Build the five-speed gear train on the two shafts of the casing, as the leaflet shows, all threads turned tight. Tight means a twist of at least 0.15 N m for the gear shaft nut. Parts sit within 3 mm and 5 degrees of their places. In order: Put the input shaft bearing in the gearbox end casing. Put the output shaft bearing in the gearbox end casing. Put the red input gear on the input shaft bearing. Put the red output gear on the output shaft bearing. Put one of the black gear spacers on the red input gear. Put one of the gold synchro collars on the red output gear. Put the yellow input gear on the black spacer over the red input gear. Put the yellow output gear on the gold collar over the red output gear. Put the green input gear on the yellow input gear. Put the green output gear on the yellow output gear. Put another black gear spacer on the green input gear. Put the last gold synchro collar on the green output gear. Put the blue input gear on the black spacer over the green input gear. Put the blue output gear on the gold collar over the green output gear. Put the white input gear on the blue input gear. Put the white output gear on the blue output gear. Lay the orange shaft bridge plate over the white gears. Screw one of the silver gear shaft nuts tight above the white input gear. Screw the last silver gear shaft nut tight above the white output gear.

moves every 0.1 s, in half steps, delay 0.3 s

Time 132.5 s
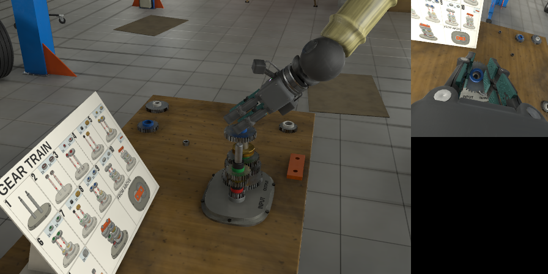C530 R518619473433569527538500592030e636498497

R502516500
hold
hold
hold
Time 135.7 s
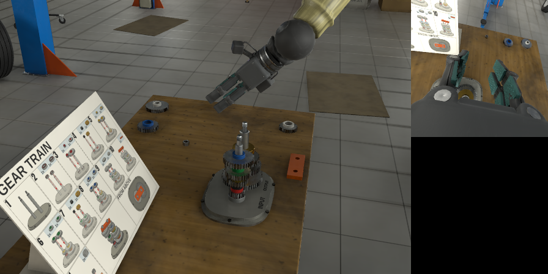C530 R508616501435570528540500592055e629499525

R439544580e450538533
R440546577e450542531
R440546577e450544533
R440546577500502502500e451546535
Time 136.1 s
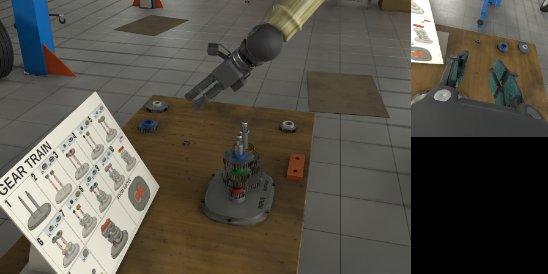C530 R494624519435570529540500591055e619506533

R440546577e451550535
R440546577e453554535
R439546578e455556535
R439546578e455558535
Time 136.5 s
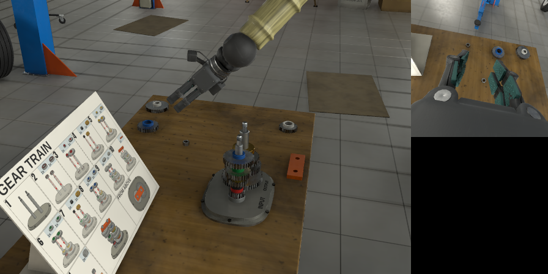C530 R481634536435570529541500591055e608516541

R439546578e457560537
R440544577500502502500e459562536
R440544577e459568536
R445542569e464566533
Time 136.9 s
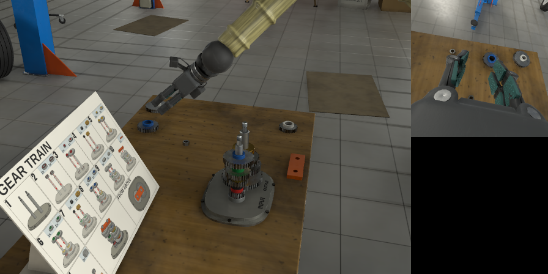C530 R468644554435570529541500591055e598528549

R452536559
R467522539
R486506516
hold
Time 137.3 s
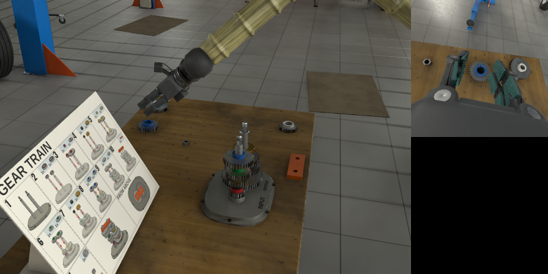C530 R456654570435570530542500591055e590542558

hold
R499500496
hold
hold
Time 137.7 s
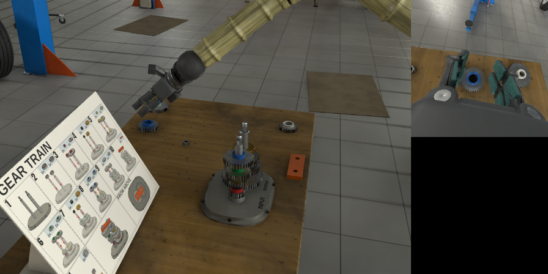C530 R452657576435570530542500591055e587547561

R499498496
hold
hold
hold
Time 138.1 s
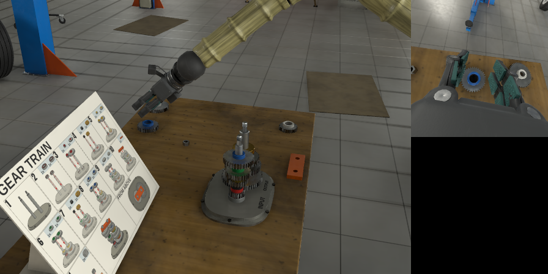C530 R452657576435569530542500591055e587547560

hold
R502520498
R502540498
R500548500
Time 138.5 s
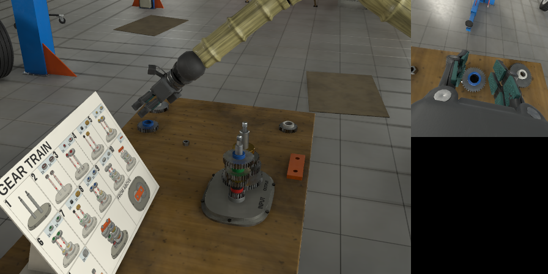C530 R451657575435569530542500591055e587547560

R500538502e485520496
R502520500
R502506498
hold
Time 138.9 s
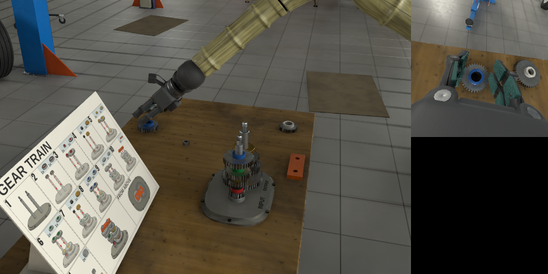C530 R451665575435569530542500591055e584550558

hold
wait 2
R500498500
R502496502
hold
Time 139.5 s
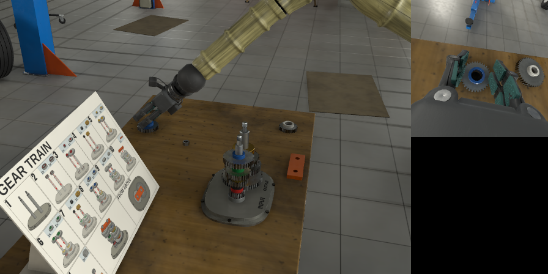C530 R452667575435569530542500591055e583552558

hold
R500500498
hold
R500498498500500500469
hold
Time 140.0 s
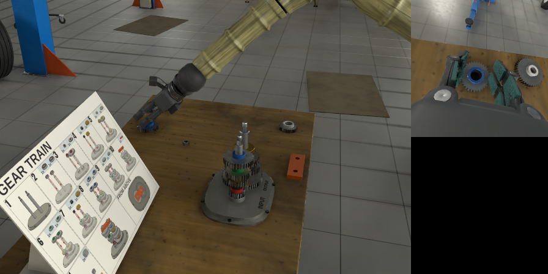C530 R452667576434569530542500591055e584552558

hold
hold
hold
hold
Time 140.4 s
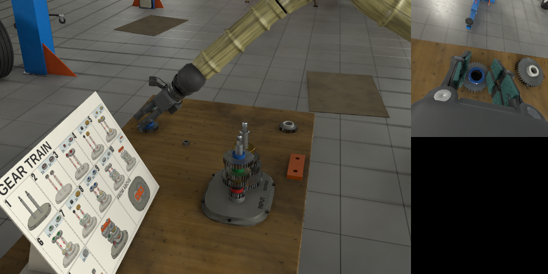C530 R452667575434569530542500591035e584552558

R502484500
R502454500
R512428484
R533418461500498500500e540438498
R550424438500496500500e545428487
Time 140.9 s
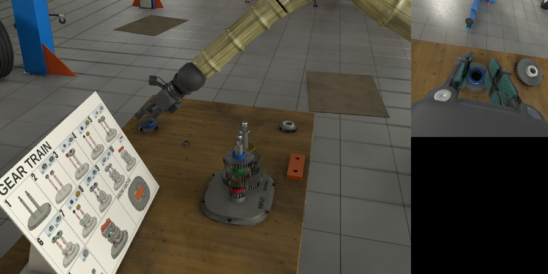C530 R452665576435569530542500591036e584551558

R558436429500494500500e547426477
R562446426500494500500e546430471
R562448424500494498500e547436473
R562448424e547438473
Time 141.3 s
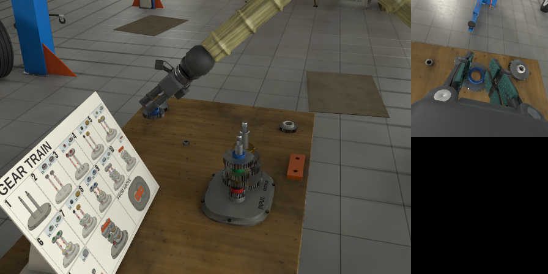C530 R459649566434569528540501592036e592539557

R564448424500494500500e549440473
R563448422500494500500e551442472
R563446422500494500500e553446472
R562448424500494498500e553450474
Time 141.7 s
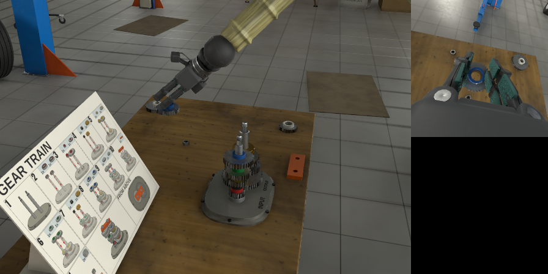C530 R472639551433569526537501593036e602524551

R564448424500494498500e555452474
R563448422500494500500e555454472
R563450422e557456472
R563454422500496500500
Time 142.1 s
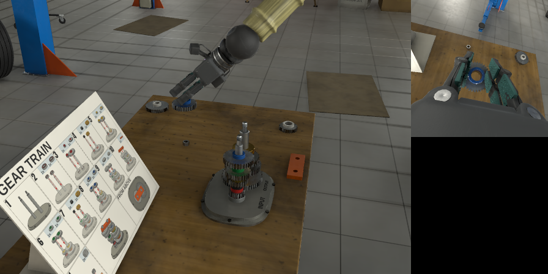C530 R485628535432570523532500595036e613512545

R565458422500494498500
R567462420500494498500
R569468417500494500500e550468469
R570480413500494500500e546474469
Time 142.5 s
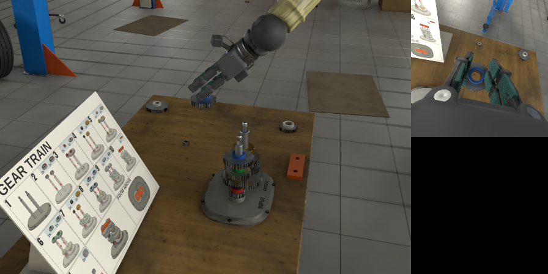C530 R499618519431569521529500596036e625503538

R569492415500492500500
R564504424500492500500
R553512436
R538514454498496498500
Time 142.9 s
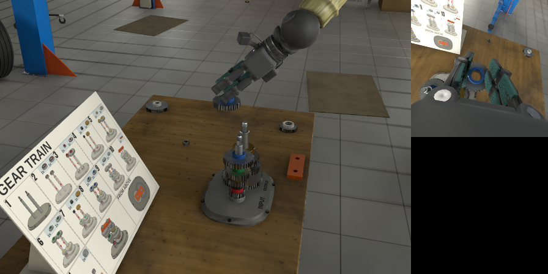C530 R514612501430569518525500597036e636496531

R517510479e500500498
Re497500507
R500498502500500500500
R502498498
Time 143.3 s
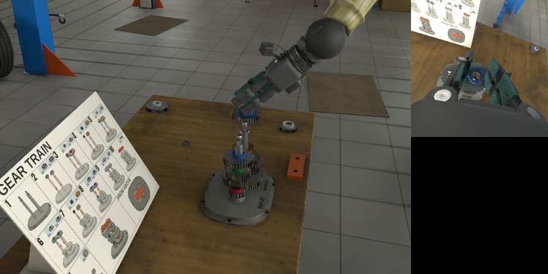C530 R523615489430570515521500598036e642493522

hold
R500508500
R497524505
R494536503e471514496
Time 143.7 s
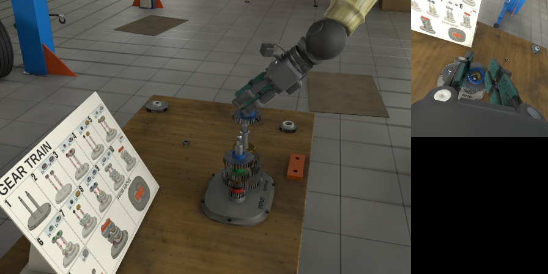C530 R523615489430570515521500598036e642493523

R498540500
R502534502
R504530501
R502522500
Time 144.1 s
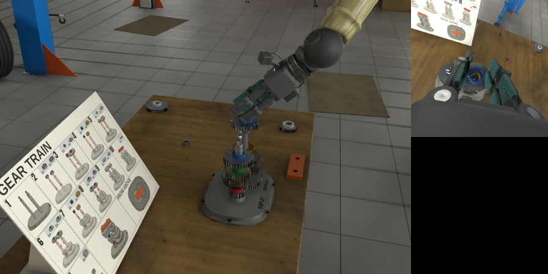C530 R522621490430570515521500598036e638494522

hold
hold
hold
hold
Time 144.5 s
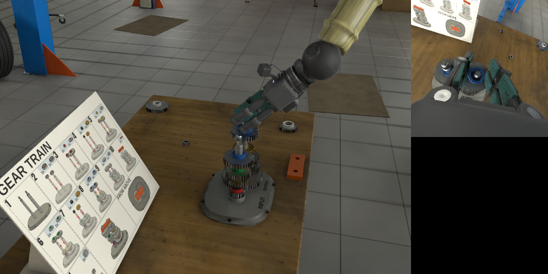C530 R523627490430570515521500598036e633497521

R500522498
R500542500
R500546500
R502532500e471516512
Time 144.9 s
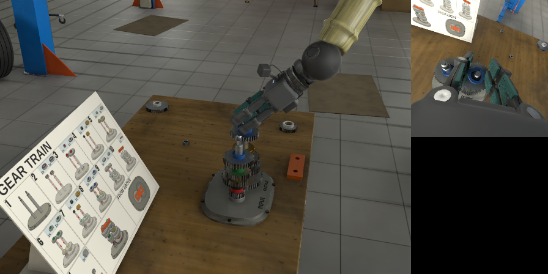C530 R523627490430569515521500598036e633497521

hold
R502502500
hold
hold
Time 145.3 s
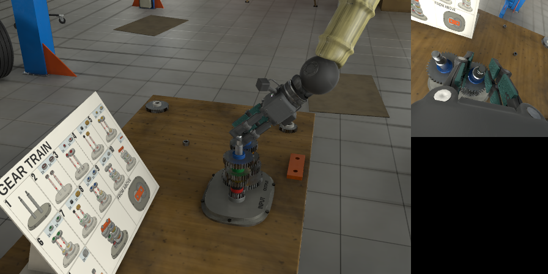C530 R523635490429569515521500598036e626501522

R500504498500500500515
hold
R500502500
hold
R512490498
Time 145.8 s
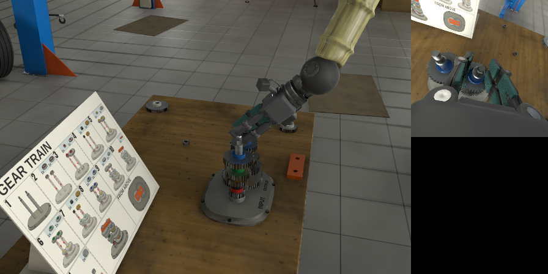C530 R523636490429569514521501598038e625501523

R533468493
R553446500
R559434520500502500500
R542450553e572470536
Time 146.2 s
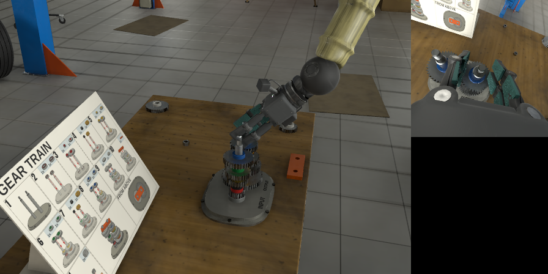C530 R523635490430569514520500598051e626501523

R510480585500504498500e535490560
R485500607500506498500e506504572
R473508609502506500500e492510572
R469510606e486516569
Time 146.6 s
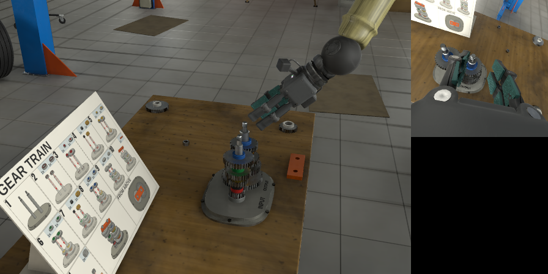C530 R534623494429569515521501598051e642493526

R464512602500504500500e483518563
R458516601500506500500e478522560
R452518600500506500500
R447522595500506500500
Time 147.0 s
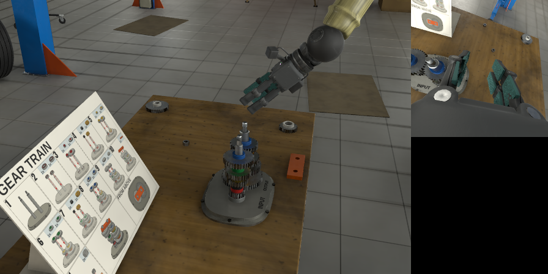C530 R530625517430570517524500597051e642495542

R444522591502506502500
R440526588502504502500
R435528582500504502500
R431530583500506500500e450542533
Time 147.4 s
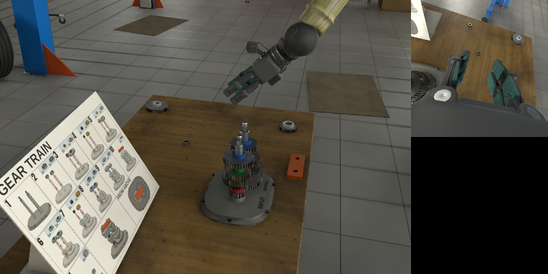C530 R520628539431570519528501596051e637500554

R431530579500506500500e449542526
R430530577
R430530577502504502500
R431530579502506502500
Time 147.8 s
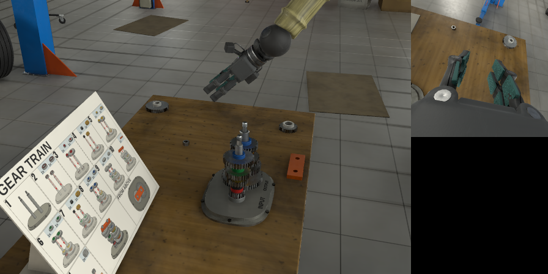C530 R506635557432570522531500595051e627508561

R428530577
R430528575500504502500
R430528577500504502500
R432528573500504500500
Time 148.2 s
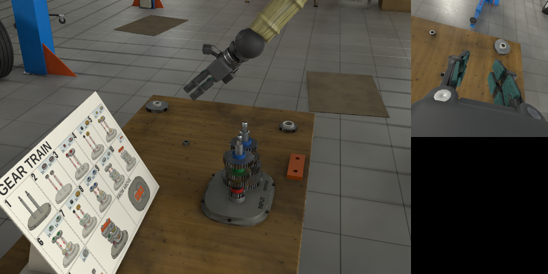C530 R491642575433570525535500594051e615517564

R435528568500504500500
R438526561502504502500
R438526563502504502500
R437526566500504502500
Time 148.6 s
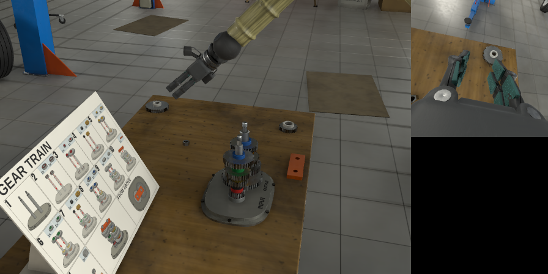C530 R476648592434570526537501593051e602527558

R437524554500504500500
R449520552
R468512531
R487504510502502502500
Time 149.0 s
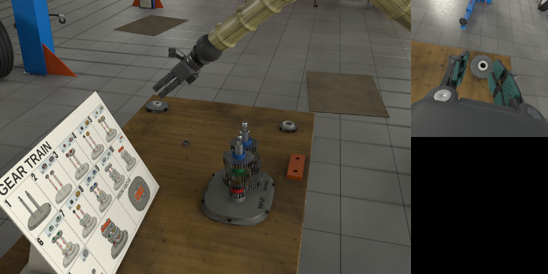C530 R463654607434570528540500592051e584543539

hold
hold
R500518498500500502497
R498538500
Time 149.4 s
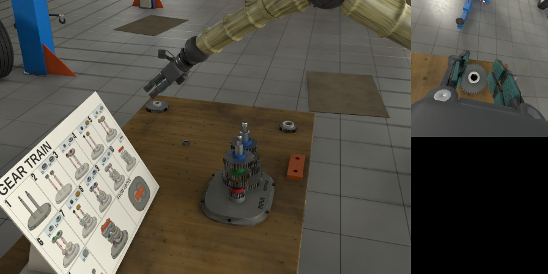C530 R456658615435570529541500591051e576556535

R498544500
R500536498
R502520498
hold
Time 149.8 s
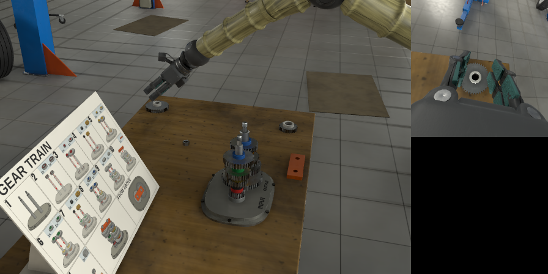C530 R456661614434569530541500591047e576557538

hold
hold
R500498498500500500470
hold
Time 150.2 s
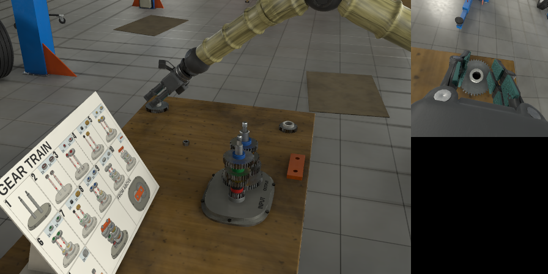C530 R456666614434569530541500591048e576558542

hold
hold
R502494498
R502468498
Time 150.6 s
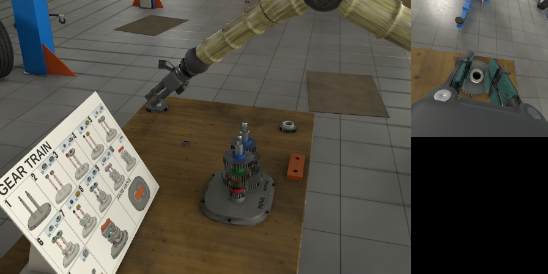C530 R456666614434569530541500591029e576558541

R505438491e508472460
R517420461500498500500e522444456
R532424431500496500500
R540438411500494500500
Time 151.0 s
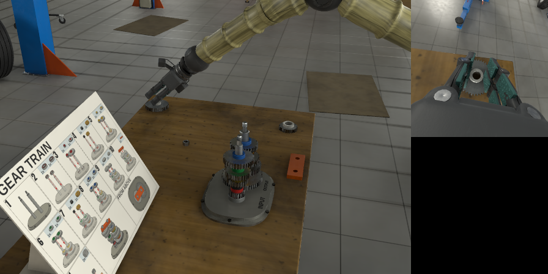C530 R456663614434570529541500591030e576558540

R543452405500492500500
R543458403500492500500e559418500
R545460405500492500500e561424513
R544460403500492500500e566428537
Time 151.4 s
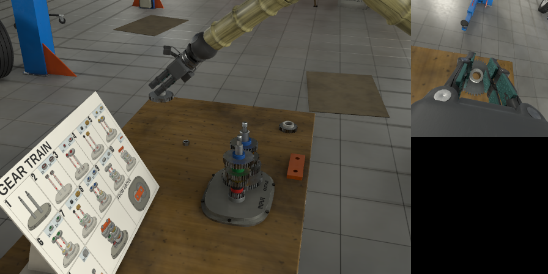C530 R462649599433569527538500592030e583543532

R544460403498492500500e569436561
R546458400498490500500e565444547
R546458398498490500500e555450516
R546460396500492498500e546454485
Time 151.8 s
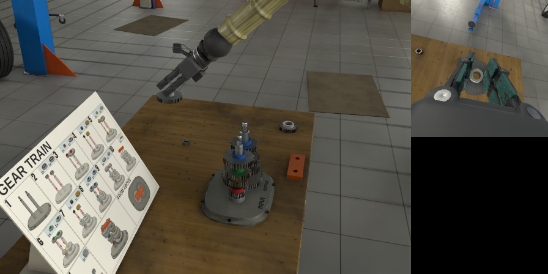C530 R471641579432569524533499594030e597526536

R546458396500492498500e544456469
R544460401500492500500e542458457
R544460401500492500500e543460451
R544462401500492500500e542462443
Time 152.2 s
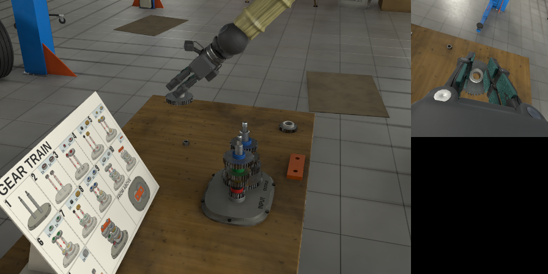C530 R480633558431570520528500596030e609515542

R544460401500492500500
R546460400500492500500
R546460400500492500500
R544462399500492500500e549472444
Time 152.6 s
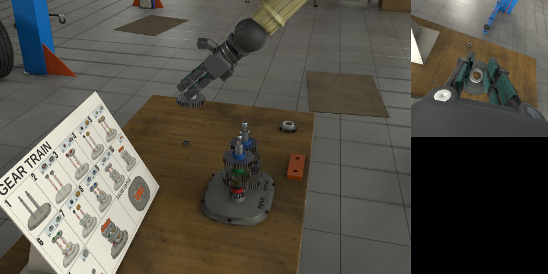C530 R489625538430569516522500598030e618506532

R544464399500492500500e546476471
R546466400500492500500e545478477
R548470400498492500500e543480474
R548474396500492500500
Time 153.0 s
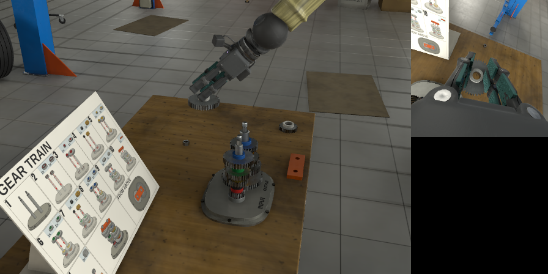C530 R498618517429569512517500599030e629499518

R548482396500492500500
R548492398500492498500
R548502400500490500500e528494456
R542510415500490500500e510500482
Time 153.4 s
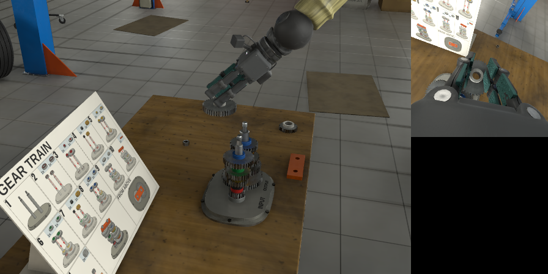C530 R508612495428569508511500599030e638495511

R535516432500492500500e491502520
R519510465e486502530
Re492502517
R502496498
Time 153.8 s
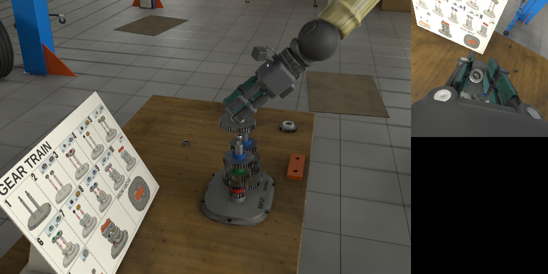C530 R517614475428569504505499600030e644493503

hold
R500500500
R498516502
R496530503
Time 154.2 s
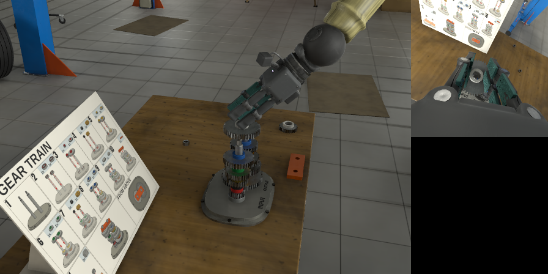C530 R519615473428569503504500600030e642494507

R496536501
R498534500
R502532500
R504528499
